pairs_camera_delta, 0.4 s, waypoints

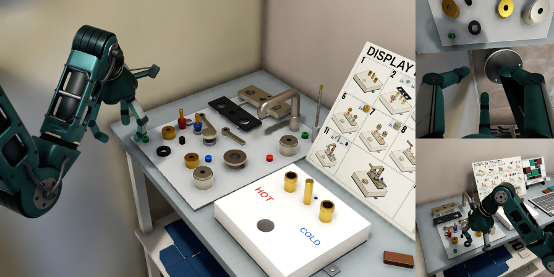R -187 -18 1002, 4 80 59, -2 59 -80, 65, tips 0 -41 152, 35 20 152, -35 20 152. Base. Camera 693, -4 -80 -59

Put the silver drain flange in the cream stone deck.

position x=+2 y=+1 z=-1 rotation rx=+0.1 ry=+0.0 rz=+0.0 grip=+1 thumb thumb_x=+0 thumb_y=+1 thumb_z=+0 index index_x=+0 index_y=+0 index_z=+0 middle middle_x=+0 middle_y=+1 middle_z=+0 | base forward=+11 left=+0 turn_left=-1.5
